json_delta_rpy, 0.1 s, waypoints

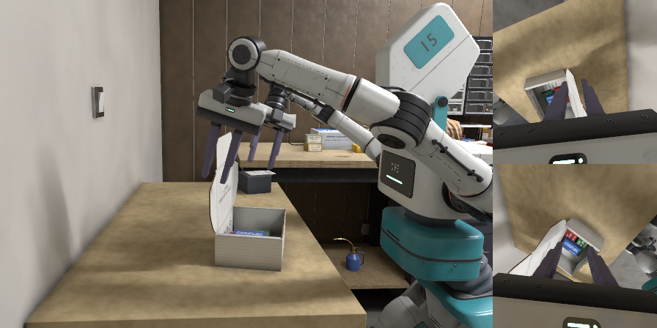R 501 -125 207, 26 41 -88, -92 -17 -35, 55. L 626 198 236, 23 -26 -94, 94 -18 28, 30. Base. Camera 603 1004 404, -5 -98 -18, -100 5 2

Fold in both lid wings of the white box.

{"right": {"position": {"x": 39.0, "y": -21.9, "z": 10.0}, "rotation": {"roll": 7.4, "pitch": 3.3, "yaw": -11.3}, "grip": 0.40}, "left": {"position": {"x": 1.9, "y": -2.1, "z": 0.0}, "rotation": {"roll": -0.1, "pitch": -0.1, "yaw": -0.1}}, "base": {"forward": 0.2, "left": 0.1, "turn_left": 0.0}}
